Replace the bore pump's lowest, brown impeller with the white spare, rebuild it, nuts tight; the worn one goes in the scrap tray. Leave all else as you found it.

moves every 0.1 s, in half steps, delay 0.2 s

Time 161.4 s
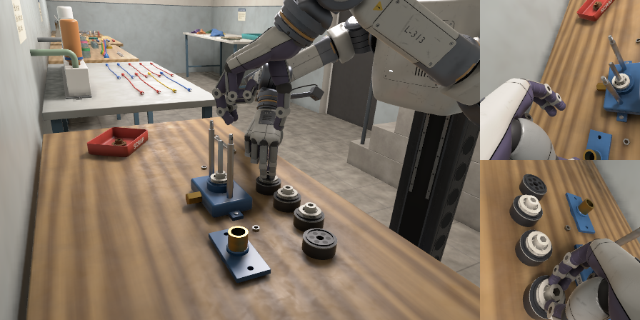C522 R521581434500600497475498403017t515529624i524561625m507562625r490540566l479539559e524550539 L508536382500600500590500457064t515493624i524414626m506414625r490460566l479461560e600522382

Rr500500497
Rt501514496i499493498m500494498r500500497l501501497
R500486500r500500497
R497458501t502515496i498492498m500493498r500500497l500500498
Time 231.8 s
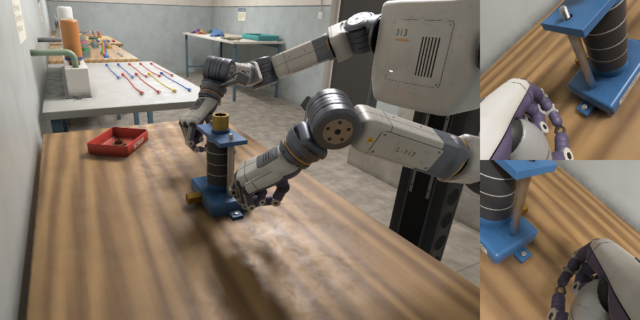C522 R482578460515598485429500430002t517534606i518558608m506544568r490540560l479540554e524545560 L511577392502598521600500493002t518466606i518442608m506457568r490460560l479461554e612553386

R511394448500512500500 L483388525500514500500
R514402438500514500500 L470404539500522500500
R517422425500516500500m500499501r500500501l500499501 L459430554500530500500
R521458411500520500500e489472410 L452466566500536500500
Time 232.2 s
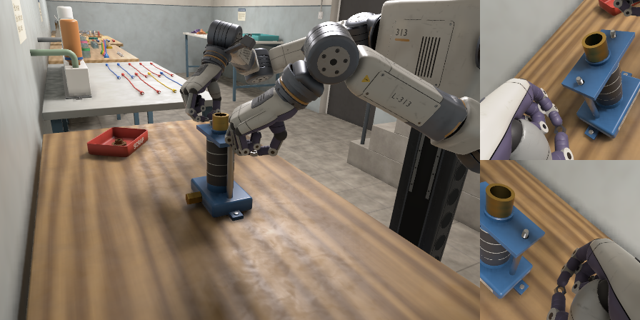C522 R484556452514598484424500435002t517534606i519558608m506545567r490541559l479541554e519538550 L509554396503598521599500486002t518466606i518442608m506456567r490459560l479460554e605541384

R520496413500520500500 L458502562500534500500
R514526443 L472528540500522500500
R507536473500506500500 L486536518
R501528494 L496526505500502500500
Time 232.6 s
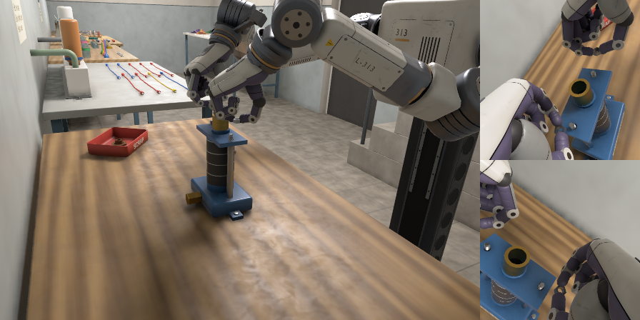C522 R488546436512598483417500445002t517534606i519558608m506544568r490541560l478540554e517532533 L500546408508598519593500464002t518466606i518442608m506456568r490459560l479460554e593531393

R501510498 Lt500498500i501504499
hold
hold
R499504502 L501506498
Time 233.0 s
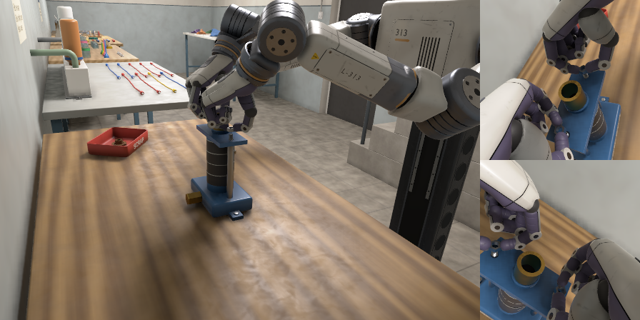C522 R488551432511598483415500447002t517534606i519558608m506544568r490541560l478540555e517535531 L499551410509598519592499460002t518466606i518442608m506456568r490459560l479460554e592532395

R497510501 L499512497
R497512501 L498514499
R498512499 L500512500
R500510500 L500512500
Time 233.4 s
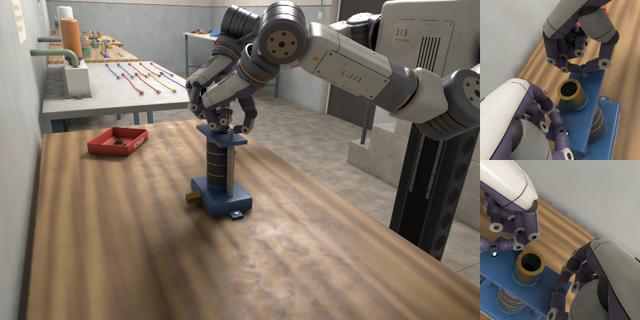C522 R488552432511598482415500447002t517534606i519558608m506544568r490541560l478540555e517535531 L499552410509598519592499460003t517467607i519443608m506456568r490459560l479460554e592532395

R500510500 L500510500
Lt500498499m500500499
R500506500 Lt500497498i500504498
Ri500496497m500500499 Lm500500498r499499499l500499499
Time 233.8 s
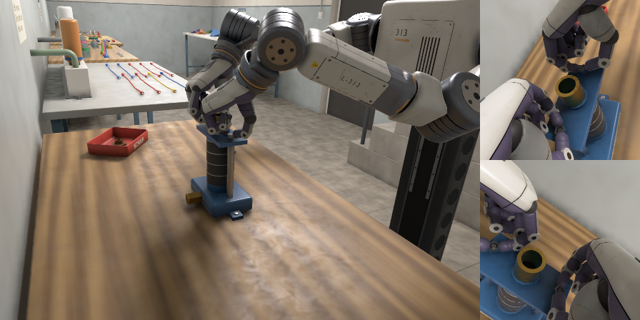C522 R488554432511598482415500447002t517534606i519558608m506544568r490541560l478540555e518536531 L498554410509598519592500460002t517466606i519442608m506456568r490459560l479460554e592533395

Rm500500498r500501499l501501499 Lt501496498i501505497m500500498r500499498
Rt501501500i501495497r500501498 Lm500500497r500499498l500499498
R498500499m500501498l500501498 Lr500499498
Rm500501498r499501498
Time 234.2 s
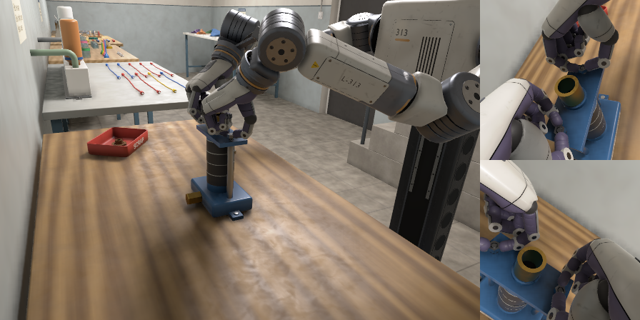C522 R488554432511598482415500447002t517534605i518558608m506544567r490541560l479540554e518536531 L499554410508598519592500460002t517466606i518442608m506456566r490458559l479459553e592534395

Rt500502500m500501498
hold
hold
hold
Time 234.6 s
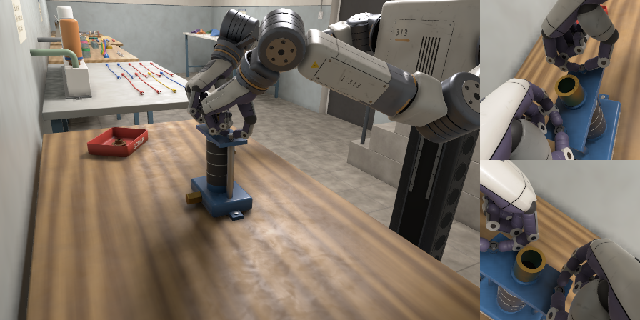C522 R488554433511598482415500447002t518534606i519558608m506545564r490542558l478541552e518536531 L499554410509598519592500460002t518466606i519442608m506456564r490458557l478459552e592534395

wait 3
Rt500501500i500498499 Lt500498499i500503499
Rt501500500i500499500 Lt499500500i500501500
Rt500498500i500502500 Lt500502500i500498500
Rt500495500i500505500 Lt500505501i500496500
Rt500495501 Lt500505502i499495500
Rt500498500i499505500m500499502r500500502l500500502 Lt500503500i499495500m500500501r500500501l500500501
Rm500499505l500500503 Lt500500499m500501505r500500503l500500503
Rm500500506r501497504l500500503 Lm500501507r500501504l500501503
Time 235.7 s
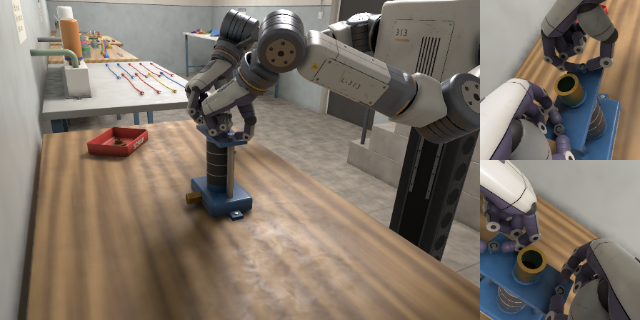C522 R488554432511598482415500447009t518529606i519562608m506545564r490542558l478541552e518536531 L499555410509598519592499460009t517470607i518438608m506456564r490458557l478459552e592534395

R499500502500496500500m500500506r500498504l501498503 L500500500500496500500m500501507r500501502l500500503
R499504502500490500500m500500505r500501503l501498503 L500500500500490500500m500500505r500502504l501502504
R501504503500482500500r500501503l501499503 L503502499500482500500m500500503
R502504501500472500500r500500502 L503500499502474501500m500499502r500502503l501501503
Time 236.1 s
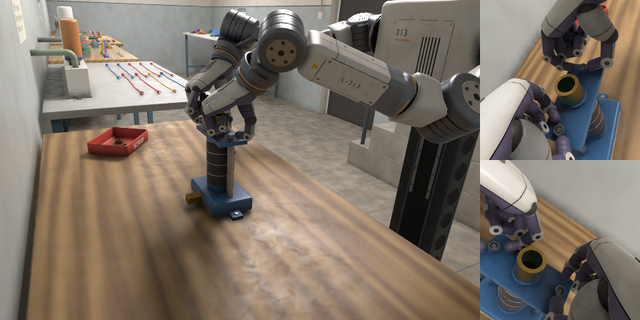C522 R488554432511598483416500446010t518529606i518565608m506544571r490540562l478540556e518536531 L499555410509598519592499461010t518471606i518435608m506457570r490459560l478459555e592534395

R500500500500466500500 L503500499501470503500r500500502l500500502
R498500499500466500500r500499501l500500501 L500500500499468502500r500500502
R500498500500474500500 L502502501500466500500
R500500500500486500500r500500501 L500498500500466500500
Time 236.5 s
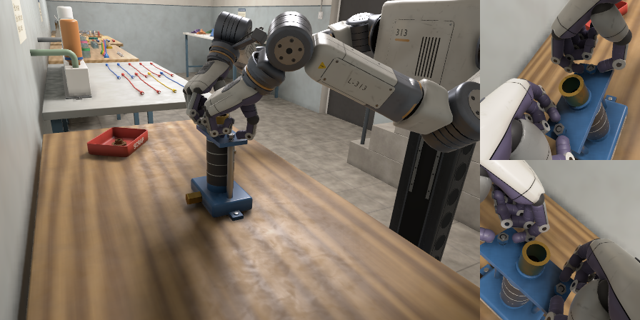C522 R488555433514598485426500433010t518529606i518565608m506544574r490541565l479539559e518536533 L499554410505598520597500476010t518471606i518435608m506456574r490461564l479461559e595538393

R509500499 L508500492500474500500
R526502500 L519500480500486500500
R519502511 L522502490
R492502525 L514502523
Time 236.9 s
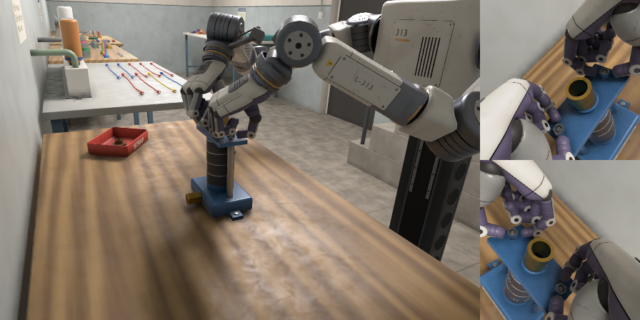C522 R489554433516598487435500424010t518529606i518565608m506544574r490540566l479539560e518536533 L499554409500598521600501497010t518471606i518435608m506456574r490460566l479461560e598541392

R463500521 L491502542
R452502499i499497499 L466500538i501504499
R476500474 L460498507i501506498
R513500455i500499500 L475498463i500502499
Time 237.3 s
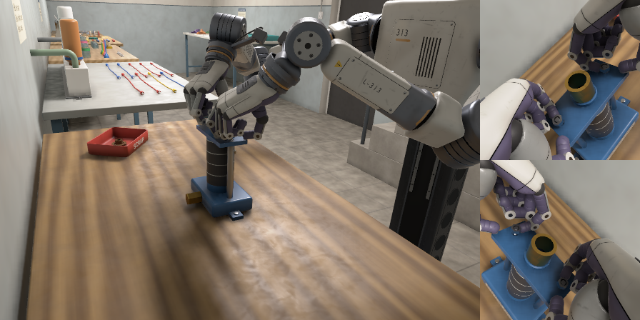C522 R488555435516598487435501424011t518529606i518567608m506544574r490540566l479539560e518536535 L501555410499598521600501500012t518471606i517431609m506456574r490460566l479461560e600543391

R537500470 L506502450
R549500497t503501500 L534502462i500499501
R526502524t503501500 L539506491t495497499
R488502543e497498542 L525502533
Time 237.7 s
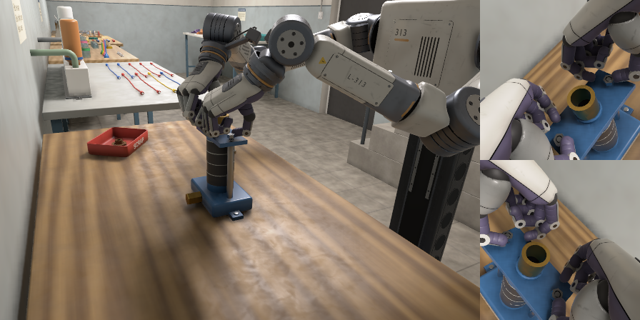C522 R488554431516598487435500424011t515528607i518564608m506544574r490540566l479539560e518536530 L497554410500598521600500499012t522473607i518436607m506456574r490460566l479461560e596540393

R463500530e496490520 L496498550i500500499
R452500501 L465498540
R475500472 L461500505i501505498
R511500455 L475500463
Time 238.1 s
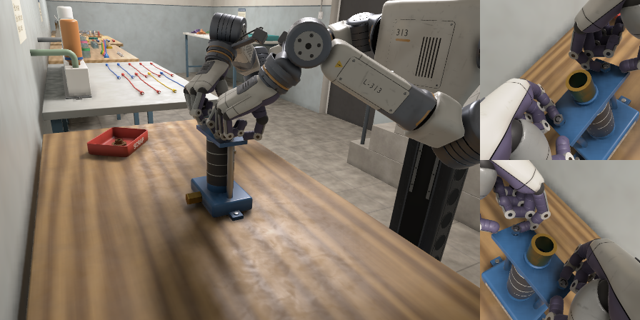C522 R488555435516598487435500424011t518529607i517566609m506544574r490540566l479539560e517536536 L501555410499598521600501500012t517470606i517431609m506456574r490460566l479461560e600543391

R539502469 L506502450
R548500501 L534500462i500500501
R526502524 L538502492
R488502543 L524502534
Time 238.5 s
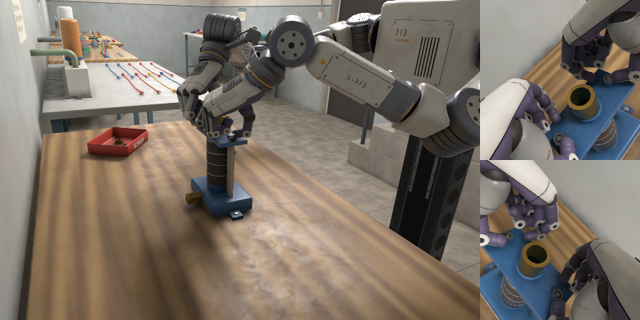C522 R488555431516598487435500424011t516528607i518565608m506544574r490540566l479539560e518535531 L497555409500598521600500499013t520474608i518436607m506456574r490460566l479461560e596540393

R463498530 L496500550
R452500501 L468500539i500502499
R477500473i500498499 L461500505i501504498
R511500455 L473498462i500501499
